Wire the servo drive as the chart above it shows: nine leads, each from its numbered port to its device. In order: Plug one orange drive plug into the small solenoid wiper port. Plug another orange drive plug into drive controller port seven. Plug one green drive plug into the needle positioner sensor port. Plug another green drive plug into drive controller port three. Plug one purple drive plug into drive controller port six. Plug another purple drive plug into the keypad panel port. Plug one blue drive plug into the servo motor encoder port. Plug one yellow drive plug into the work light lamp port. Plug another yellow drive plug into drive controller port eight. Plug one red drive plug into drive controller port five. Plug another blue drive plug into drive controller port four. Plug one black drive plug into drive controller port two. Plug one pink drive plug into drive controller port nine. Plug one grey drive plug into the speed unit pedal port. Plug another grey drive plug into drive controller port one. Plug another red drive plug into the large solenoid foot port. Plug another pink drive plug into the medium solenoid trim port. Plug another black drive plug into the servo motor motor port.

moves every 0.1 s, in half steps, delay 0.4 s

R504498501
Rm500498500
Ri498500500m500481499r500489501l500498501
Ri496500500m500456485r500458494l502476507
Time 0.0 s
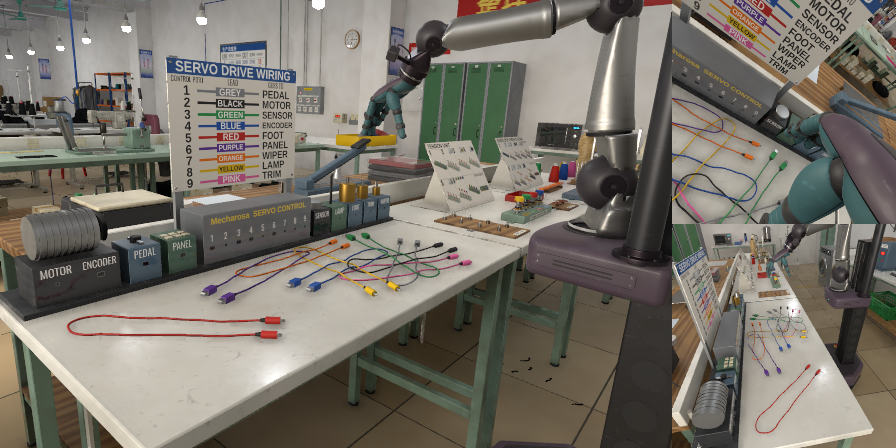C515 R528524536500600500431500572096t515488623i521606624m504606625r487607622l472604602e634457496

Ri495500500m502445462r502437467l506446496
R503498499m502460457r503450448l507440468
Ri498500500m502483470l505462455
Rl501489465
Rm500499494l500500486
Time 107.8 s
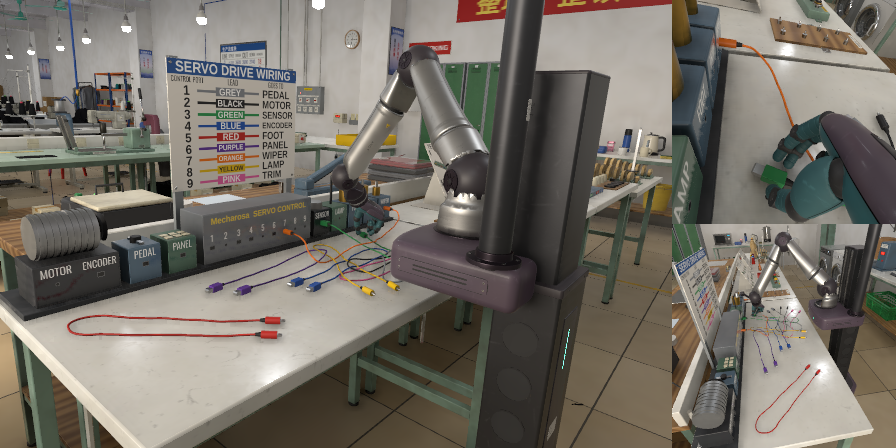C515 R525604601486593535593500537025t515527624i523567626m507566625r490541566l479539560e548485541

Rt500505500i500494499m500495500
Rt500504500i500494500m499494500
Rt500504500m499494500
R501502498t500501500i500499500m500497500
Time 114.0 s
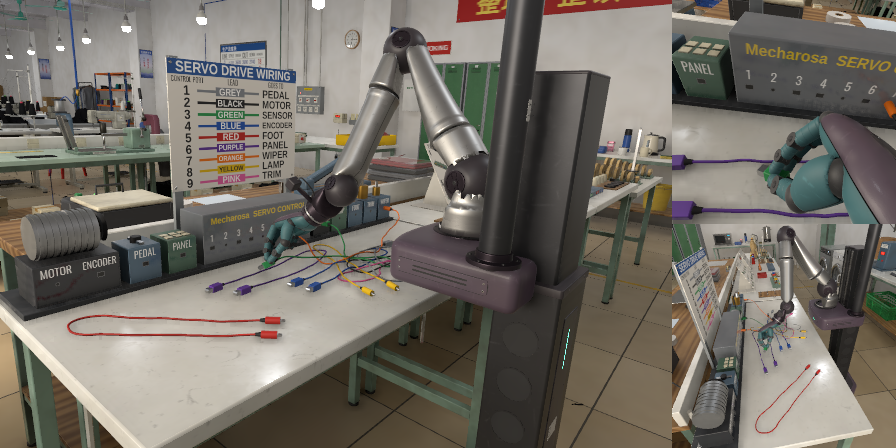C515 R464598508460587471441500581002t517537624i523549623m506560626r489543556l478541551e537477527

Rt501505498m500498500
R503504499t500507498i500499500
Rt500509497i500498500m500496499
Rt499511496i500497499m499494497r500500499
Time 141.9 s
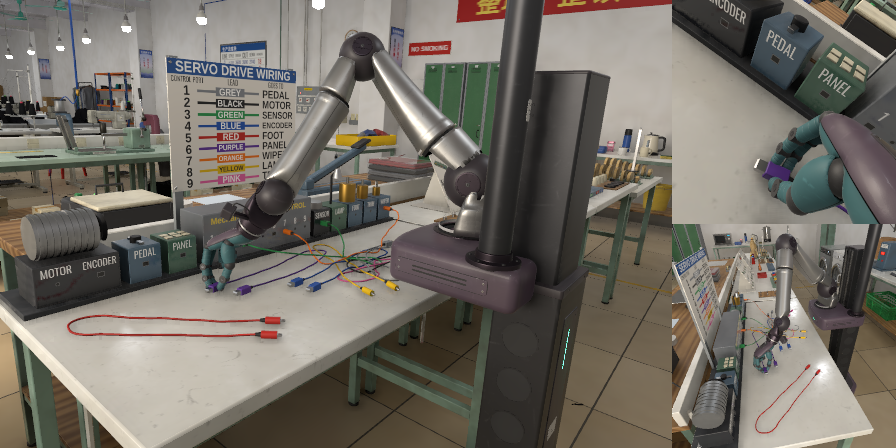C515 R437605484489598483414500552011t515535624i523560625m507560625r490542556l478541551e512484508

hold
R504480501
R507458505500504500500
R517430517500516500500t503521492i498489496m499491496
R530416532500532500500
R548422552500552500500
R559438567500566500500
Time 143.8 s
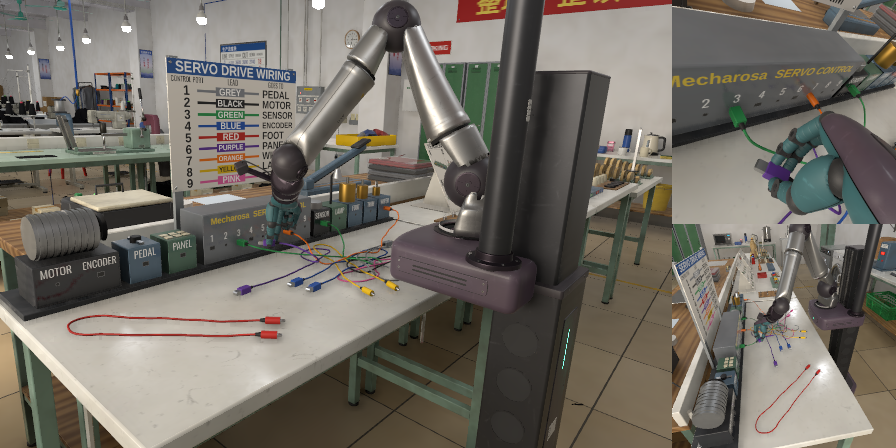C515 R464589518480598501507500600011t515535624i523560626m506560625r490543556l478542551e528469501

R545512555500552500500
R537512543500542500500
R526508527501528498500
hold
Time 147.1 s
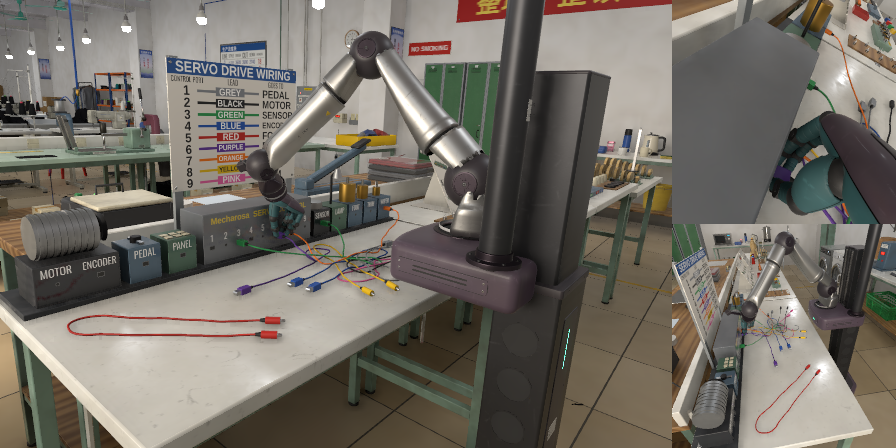C515 R463594553483597515564499577010t514535624i523560625m506561625r490543556l478542551e518482514

R488500508499526502500
R487500512500516500500
R486500514t510532485i498484493m502484492
R485500516t510531486
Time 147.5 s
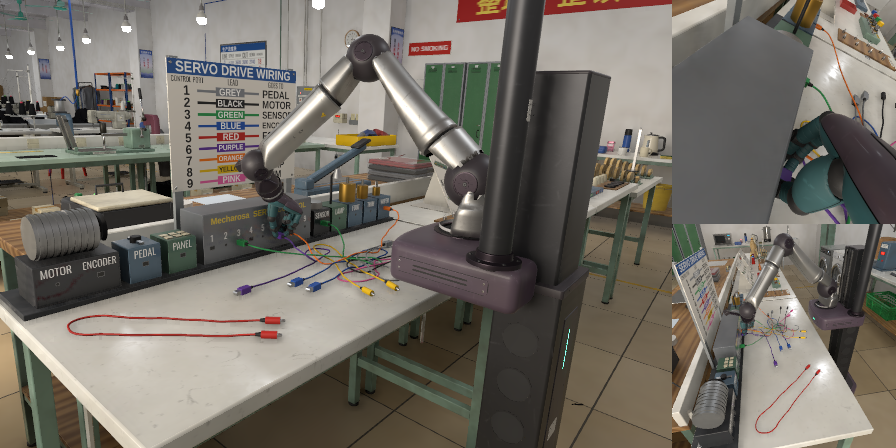C515 R463594553485597517572499570010t512535624i522559625m504561625r490543556l478542551e515484515

hold
R489500511t508530486i497486494m498485493
Rt508530487m497486494
Rt508529487
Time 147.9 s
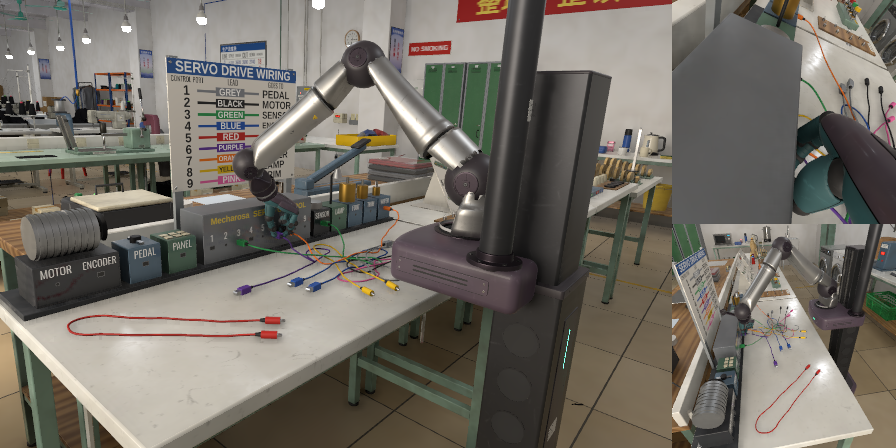C515 R462594554488597519580498560009t511536624i524558625m506562625r490543556l478542551e513488516

Rt509530486
hold
R493500508t510531486i498485494m500484493
R496500505501490503500
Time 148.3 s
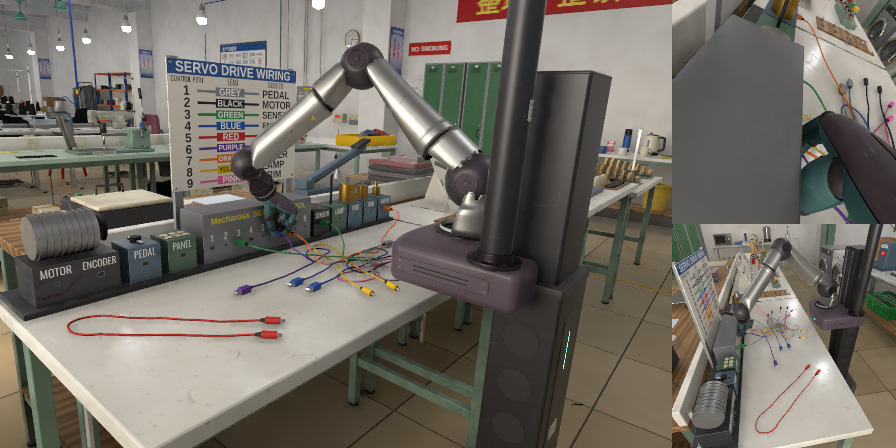C515 R461594554488598519580498560009t509536623i523558625m506562625r490543556l478542551e512488516

R501500503501480503500
R506500500501472503500
R509500499501470503500
R507500499499478502500
R505500498499486502500t506531486m499486494
hold
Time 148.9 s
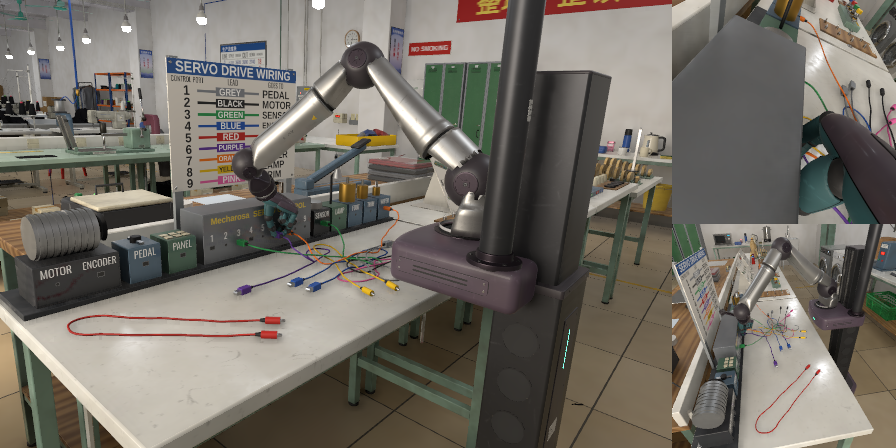C515 R461594554487597518578498563009t510536624i523559625m506562625r490543556l478542551e513487516

Rt504530486m499487494
hold
hold
R502500501
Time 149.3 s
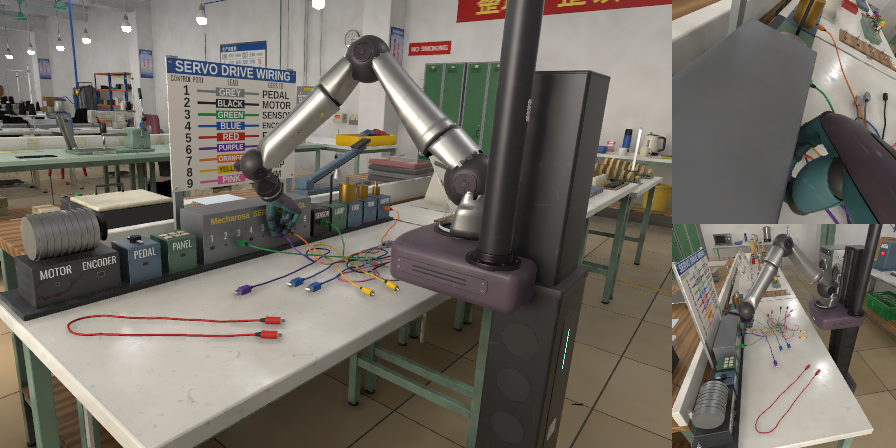C515 R462594554484597516569499572010t512535624i523559625m507561625r490543556l478542551e516484515

R501500503t502522491i498488496m499490496
Rt501508498i499496499m500497499
Rt500499500i500501500m500501500
Rt500497500i500503500m500503500
Rt500496500i500505500m500505500
Rt502493500i500507500m500507500r500498503l500499503
Ri501507500m499508501r500497504
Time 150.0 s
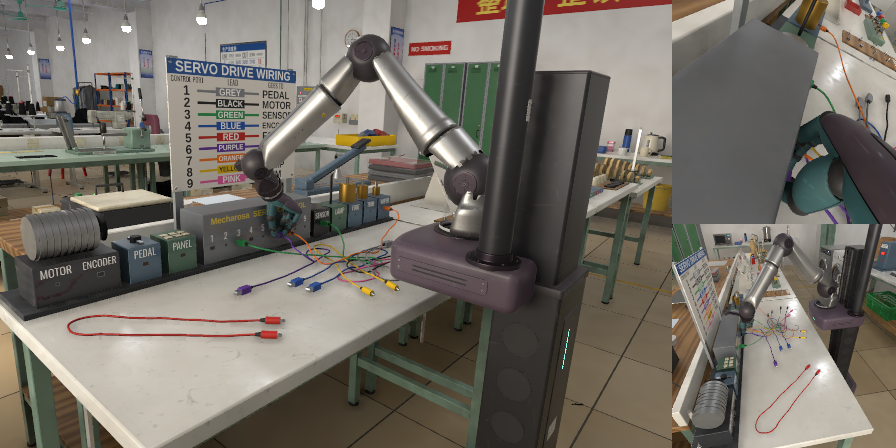C515 R462594554484597516568499573012t512534624i523560626m507561625r490543556l478542551e516484515

Rt502497500m499508501r500499505l501498506
R504496501t501500500i501504500m499507501r500499503l501499503
R506482500i501503500m500507501r500500502l500500502
R512466496502500501500r500500502l500500502
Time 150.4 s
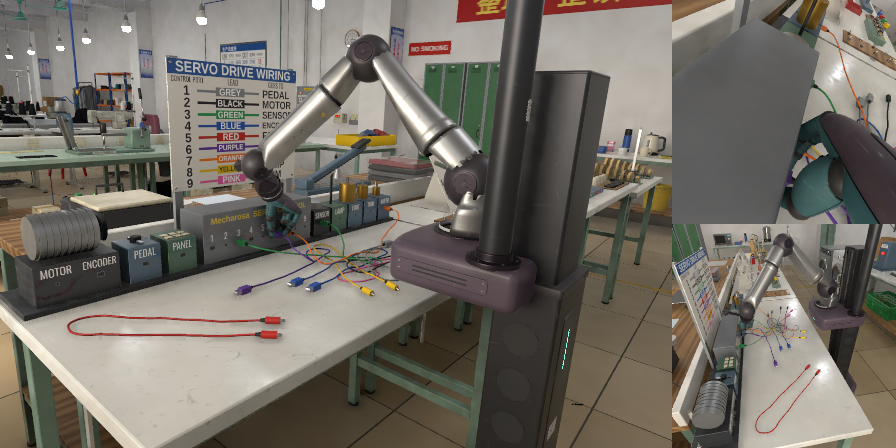C515 R462594554484597516568499573024t514527624i523566625m507565624r490541559l478541553e516484515

R524452484504498506500m500503501r500500502
R538448470509496510500i500499500m500495500r500500502
R548452461512496513500i500497500m500493500r500500502l500500502
R548462461512496513500r500500502
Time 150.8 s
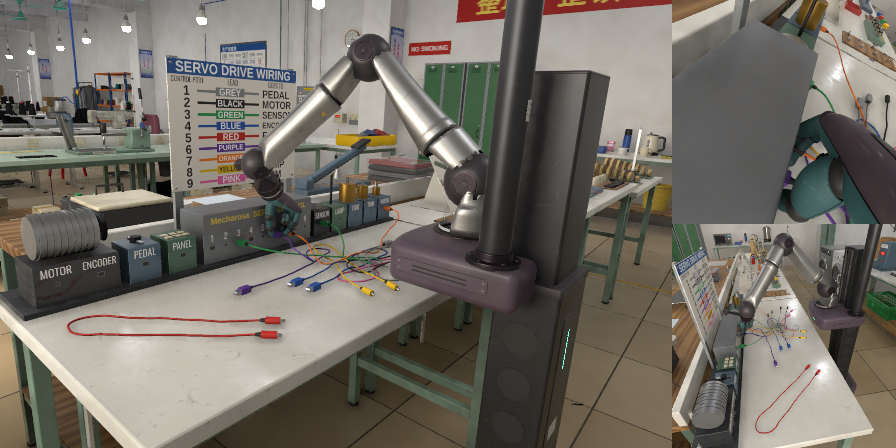C515 R462592554484597516568499573029t514527624i524570625m506573625r490541562l478540557e517482514

R535476473509496510500
Rr500500501
R509496495l501500500
hold
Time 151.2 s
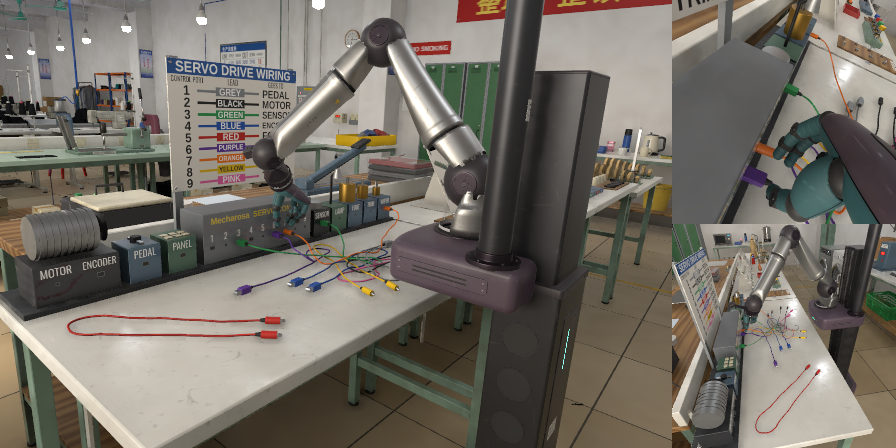C515 R468584549477595521567499575025t514527624i524567625m506567626r490541565l478539559e525474509

hold
hold
B499503500
B498511500
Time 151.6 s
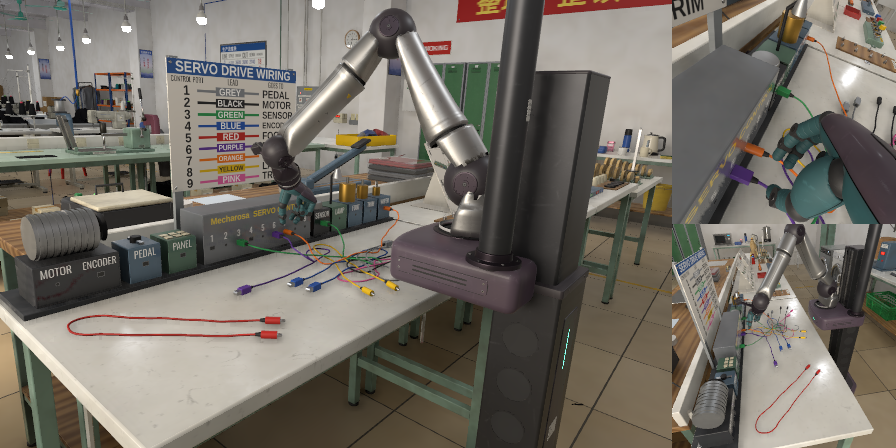C515 R470583547475594523566499575025t514527624i524567625m506566626r490541566l479539559e527472507

B497523500
B496535500
R500498496500500500500 B494545500
B493554500
B492560501
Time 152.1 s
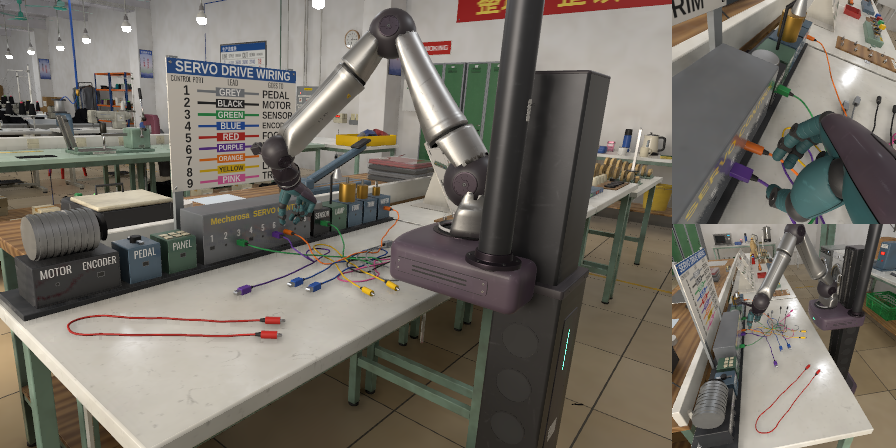C515 R470583546474594523566500575025t514527624i524567625m506566626r490541566l479539559e526472505

B491563501
B491563500
R502500501 B492562500
B492559500
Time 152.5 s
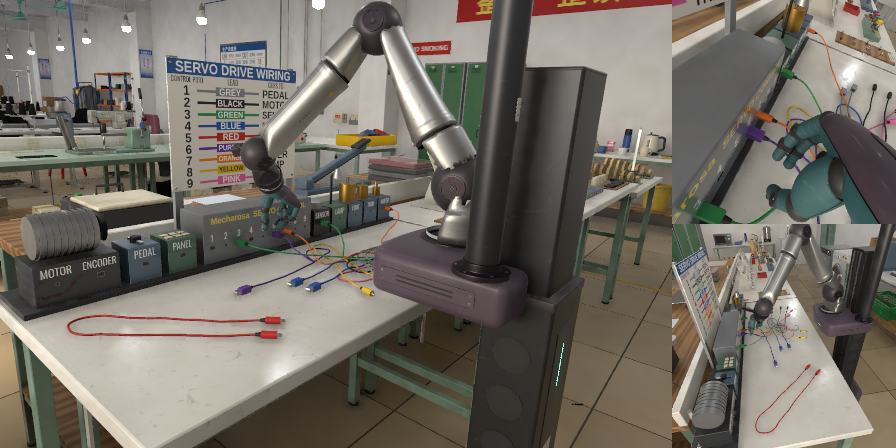C515 R458583527474594523566500575025t514527624i524567625m506566626r490541566l479539559e513472484

B493553500
B494545500
B495534501
B497523500
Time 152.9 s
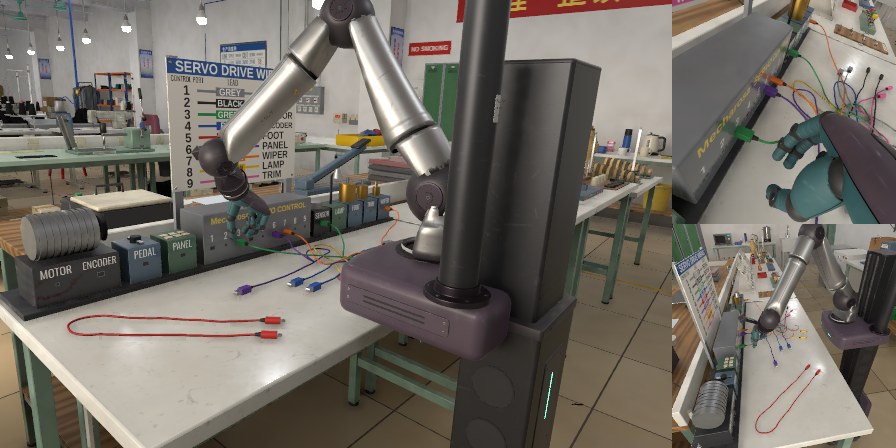C515 R444583506474594523566500576025t514527624i524567625m506566626r490541566l479539559e501472466

B499511500
hold
hold
hold
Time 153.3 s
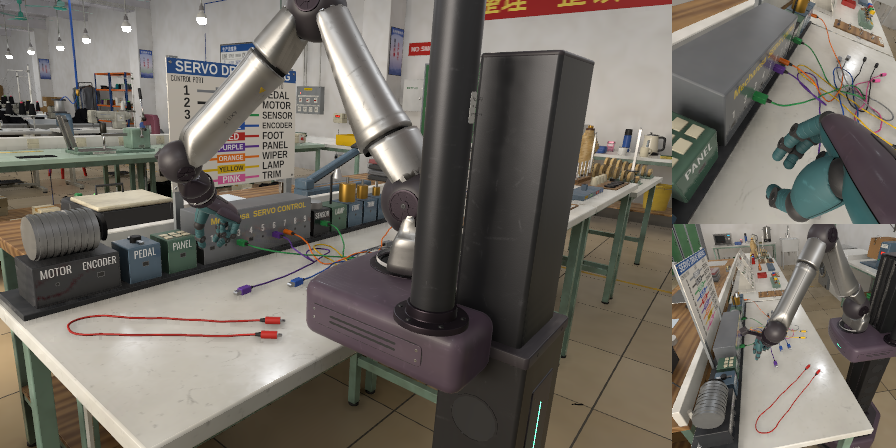C515 R432583488475594523565499576025t514527624i524567625m506566626r490541566l479539559e489472448

hold
hold
hold
hold
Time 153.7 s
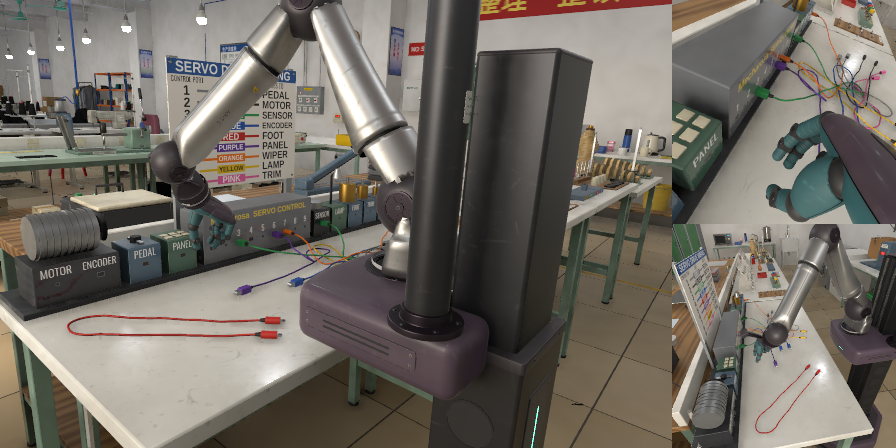C515 R431583487474594523566500576025t514527624i524567625m506566626r490541566l479539559e488472447

R513504501498484499500
R523508503499466497500
R535512505497444497500
R543512506498430495500
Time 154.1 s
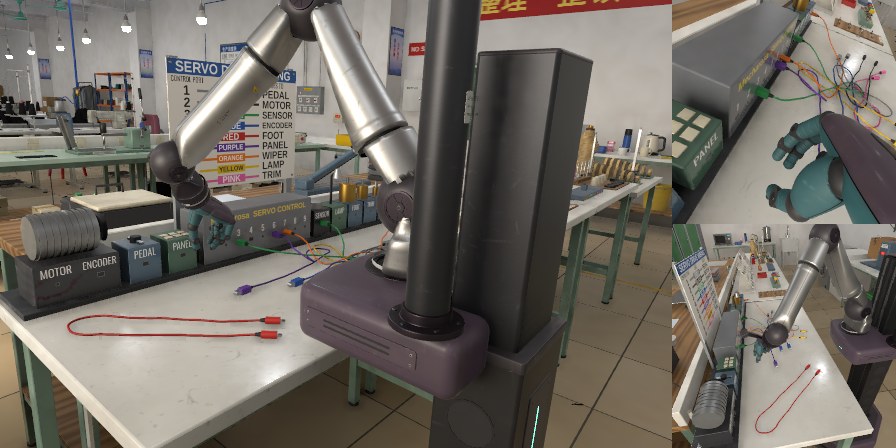C515 R431583487474594523565500576025t514527624i524567625m506566626r490541566l479539559e488472447

R547512506496420494500
R550510505497416492500
R551508503499414493500
R551508503499414491500
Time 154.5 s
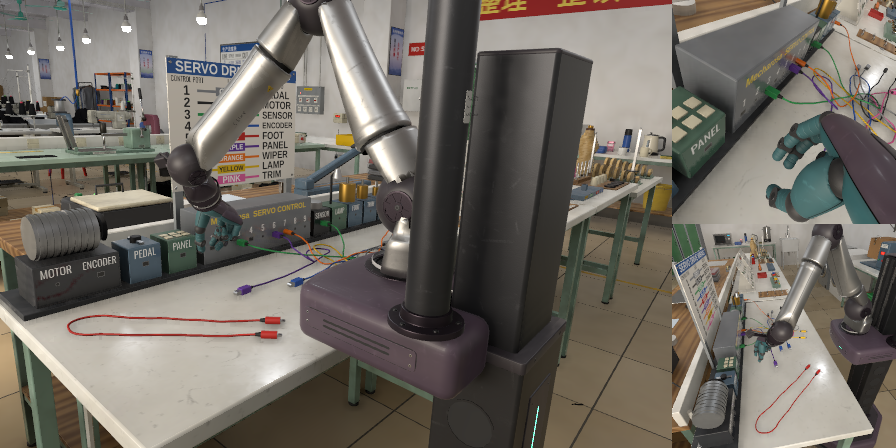C515 R434585487472595516549499587025t514527624i524567625m506566626r490541566l479539559e492470447

R549508502501416492500
R547508501501420492500
R548510500501424492500
R545514501501426492500
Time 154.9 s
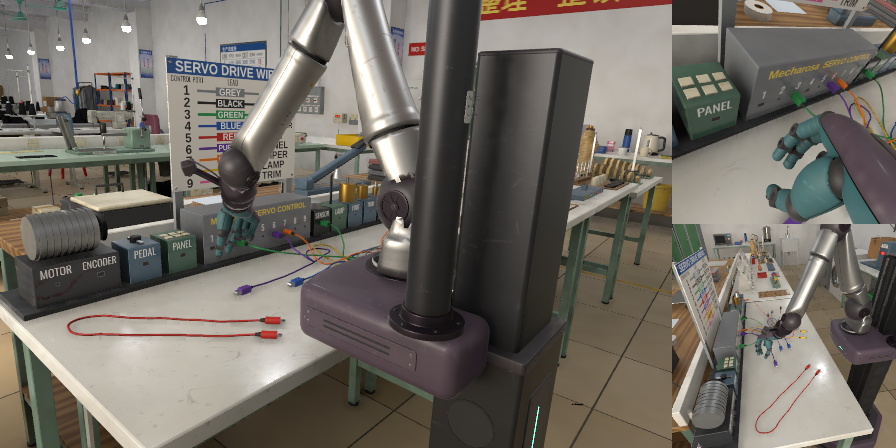C515 R441587488472596502503499600025t514527624i524567625m506566626r490541566l479539559e502464445

R543522500502428494500
R538530502502430494500
R533532503503436497500
R529532503504444500500
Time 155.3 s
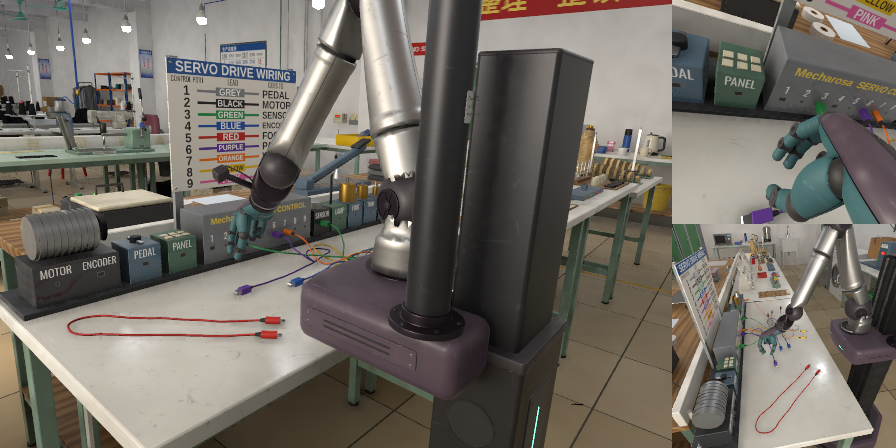C515 R450589488480597489454500589025t514527624i524567625m506566626r490541566l479539559e515463451

R523526503504458501500
hold
hold
R501502498500496500500
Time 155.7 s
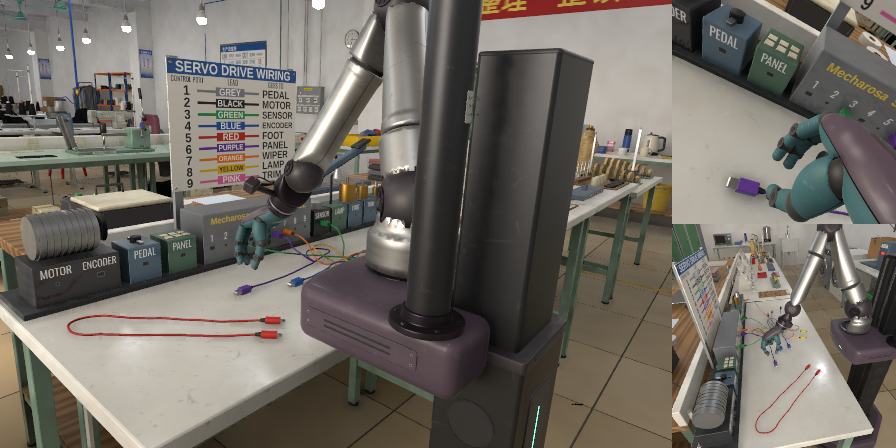C515 R455594488487598485427501569025t514527624i524567625m506566626r490541566l479539559e526467463

hold
hold
R492512488494498504500
R484524476488498508500
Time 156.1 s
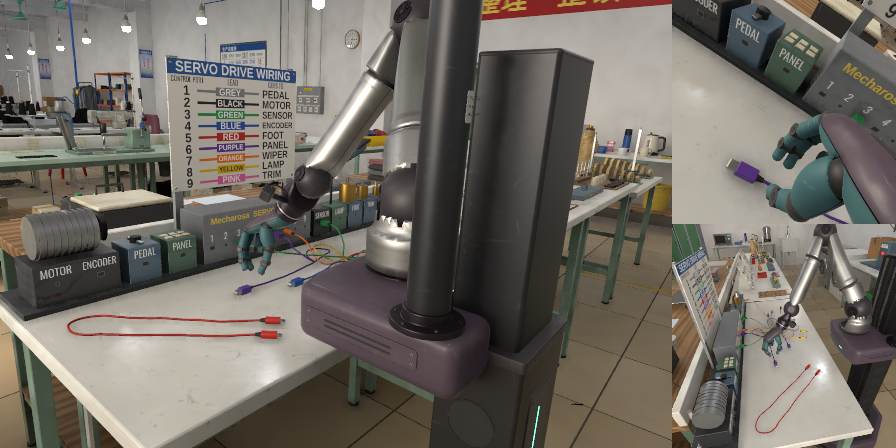C515 R458596488489598484418500558025t514527624i524567625m506566626r490541566l479539559e535473472

R480534470487498510500
R483536474488498508500
R488534480
R494530487
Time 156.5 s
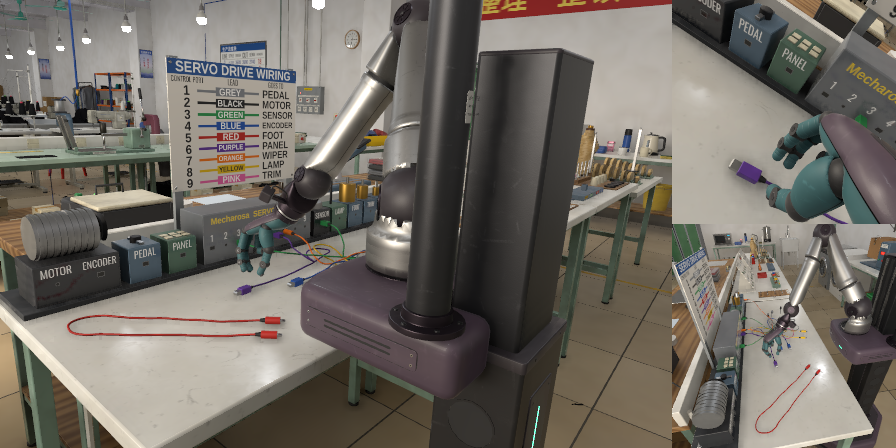C515 R456598486488598481418500557025t514527624i524567625m506566626r490541566l479539559e536475475

R499520493
hold
hold
Rt501505500i499495500m500495500
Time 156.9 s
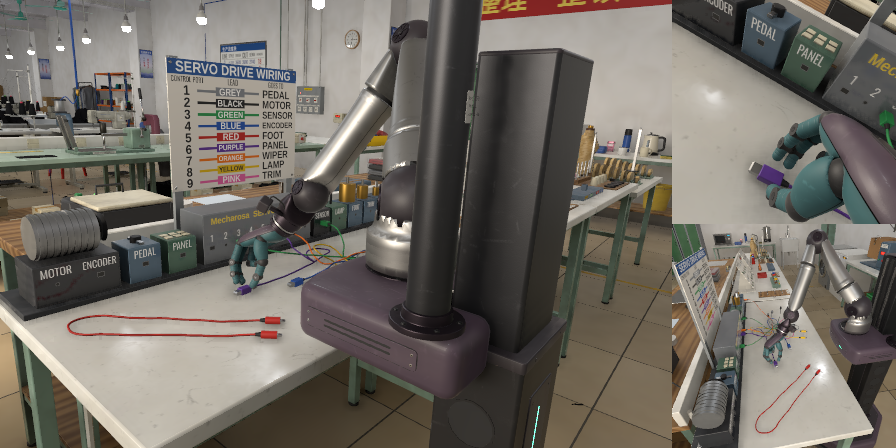C515 R454603483485596476417501556025t514527624i524567625m506566626r490541566l479539559e536481482

Ri499490500
Rt500505500i500495500m500495500
Rt500504500i500495500m500495500
Rt501507498i499497499m500497499
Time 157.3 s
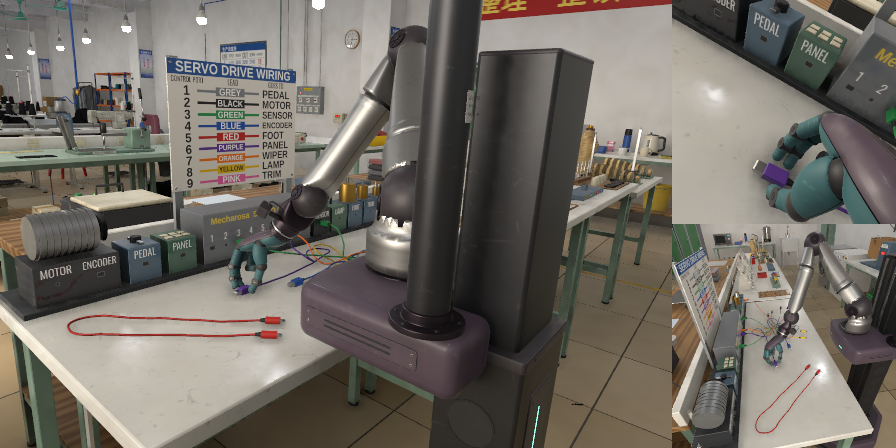C515 R453605483484596476417500556023t515528624i524566625m506565625r490541566l479539559e535483484

Rt502522492i498489496m499491496r500500498l500500498
Rt504534484i497483493m499486492r500500497
Rt504529487i498484494m499487494l501500497
Rt503520492i498489496m500491496r500500497
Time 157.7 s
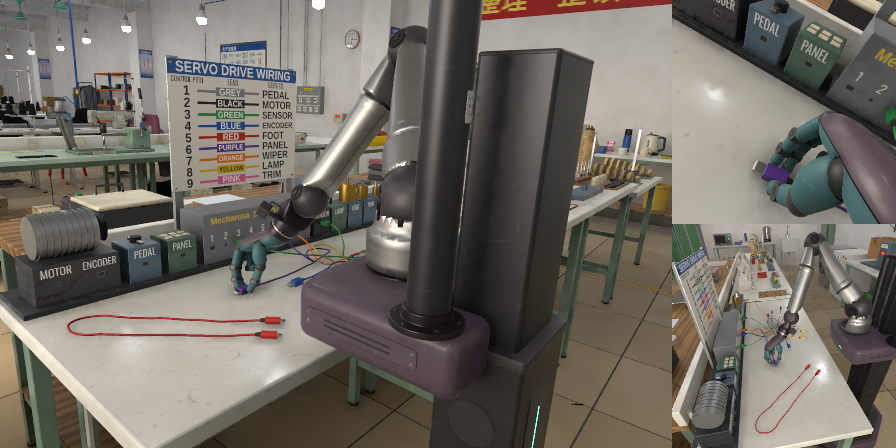C515 R453605483484596476417500556013t515532625i524560626m506560625r490541566l479539559e535483484

Rt502519493r500500497l501500498
Rt502518493m500492496l500500498
Rt502517494i498490496r500500497l500500498
Rm499493497l500500498
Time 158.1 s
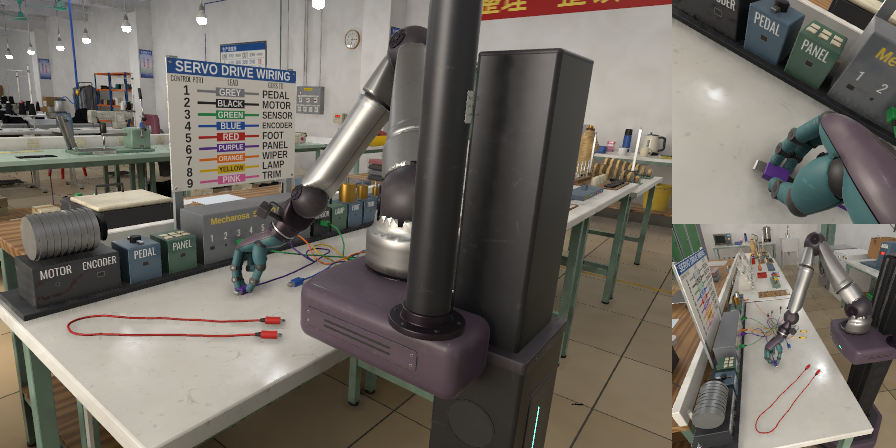C515 R454605483485596476417500556010t515534624i524559625m506560625r490540563l479539556e535483484

Rr500501497l500501498
Rl500501498
hold
Rt502519493i499489496m500492497r499501499l500501499
R501500498
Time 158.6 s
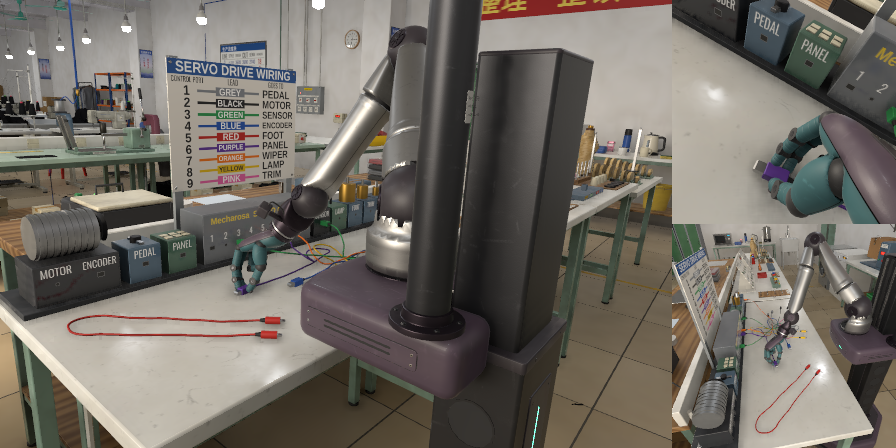C515 R454605483485596476417501556011t515534624i523560625m506560624r490540559l479540554e535483484

hold
Rr500501499l500501499
hold
hold
R499480497
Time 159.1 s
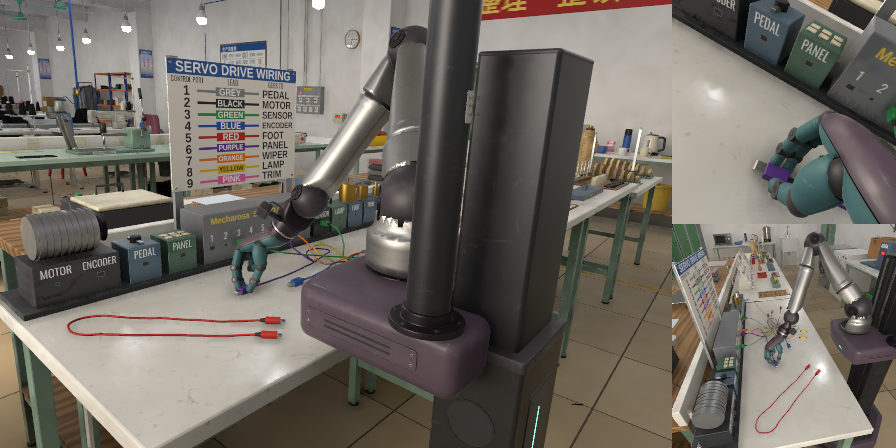C515 R454605483485596476417500556011t515534624i524559625m506560625r490542557l478541552e535483484

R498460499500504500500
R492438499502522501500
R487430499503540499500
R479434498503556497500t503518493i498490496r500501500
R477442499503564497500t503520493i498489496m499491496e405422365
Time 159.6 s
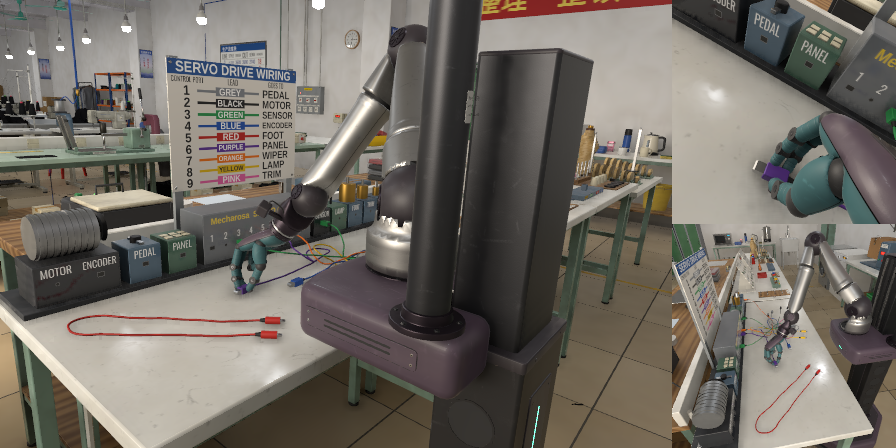C515 R453603483485596476417501556011t515534624i524559625m506560625r490542556l478542551e535481482

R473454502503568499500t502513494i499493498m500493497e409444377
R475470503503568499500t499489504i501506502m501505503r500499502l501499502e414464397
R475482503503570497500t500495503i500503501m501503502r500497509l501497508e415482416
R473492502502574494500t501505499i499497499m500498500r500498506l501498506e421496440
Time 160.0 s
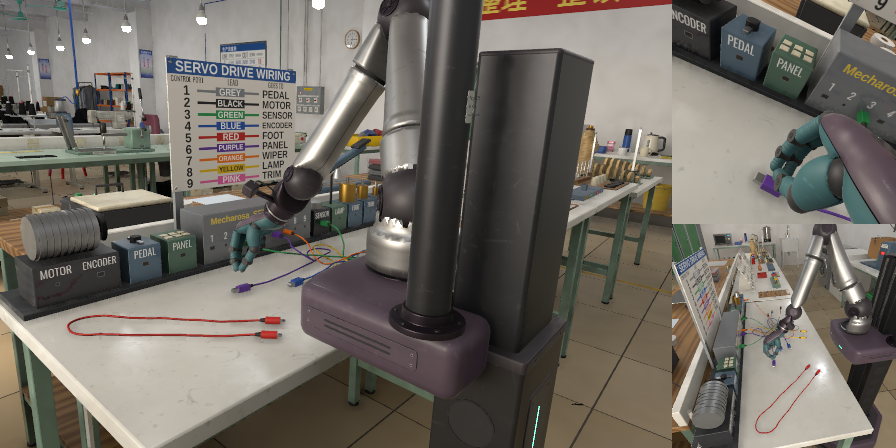C515 R451594483481596481432501573000t516545620i523553623m506554622r490543556l478542551e528471469

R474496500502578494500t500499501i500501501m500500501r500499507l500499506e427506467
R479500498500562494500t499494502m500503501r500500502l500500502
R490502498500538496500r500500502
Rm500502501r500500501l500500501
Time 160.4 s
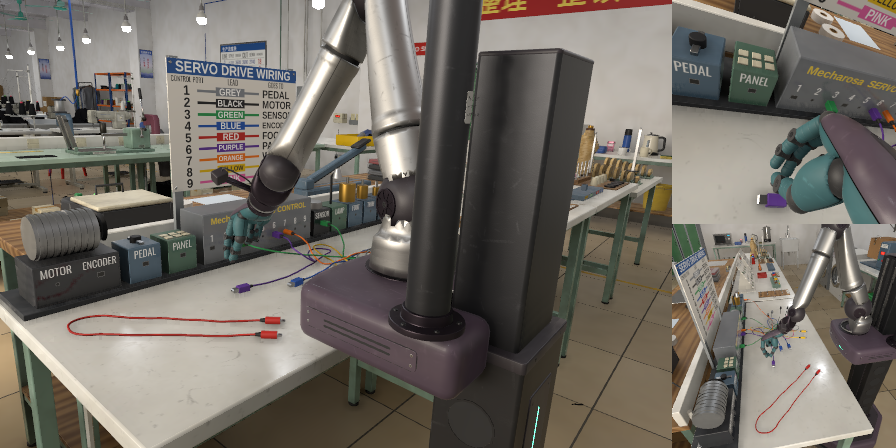C515 R446589484476597491465500594001t516540623i523557624m506556624r490541562l479540556e514463451

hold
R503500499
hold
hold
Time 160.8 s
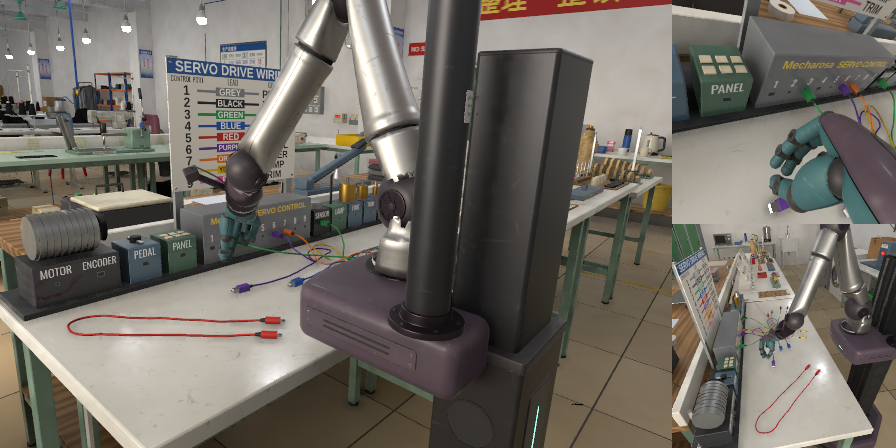C515 R442589484477597499497500600006t515537624i524557625m506558625r490540565l479539559e504464447

R503484499t500495500i500505500m500505500
R503468499t500490500i500509500m500509500
R503456499
R502456501m500505500
R502468501
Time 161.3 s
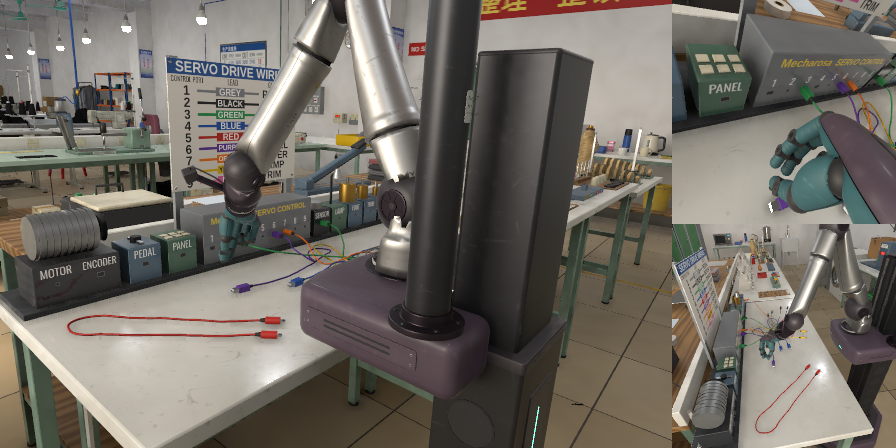C515 R442588484477597499497500600008t515535624i524559625m506559625r490540566l478539560e504464447

hold
hold
hold
hold
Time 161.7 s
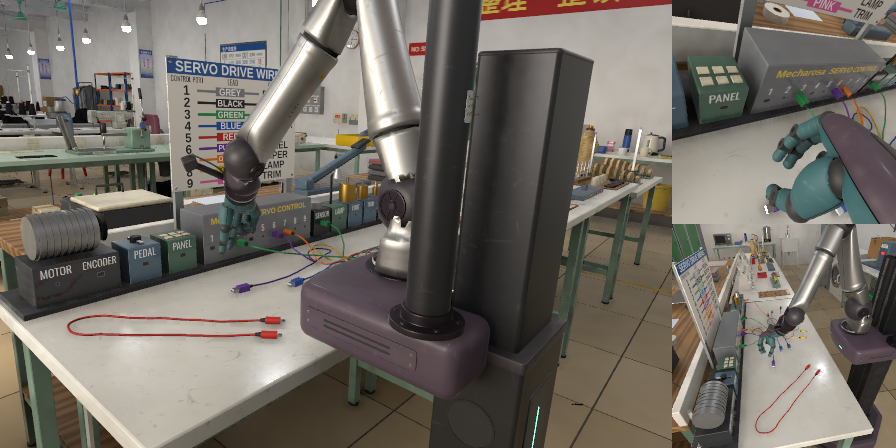C515 R442582484477597499497500600025t515527624i524566625m506567625r490540566l478539560e509462443

R515508506500484500500
R526518510501468498500
R539526516501450498500
R547528517501440496500e535502531
R550532516500436496500e549508554
